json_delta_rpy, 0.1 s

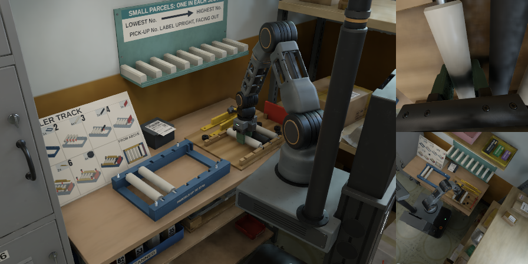R 390 -190 34, 0 0 -100, -13 -99 0, 31. Base. Camera -284 970 852, 54 -67 -51, -78 -63 1

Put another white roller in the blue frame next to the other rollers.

{"arm": {"position": {"x": 0.4, "y": 1.3, "z": 16.7}, "grip": 0.00}}
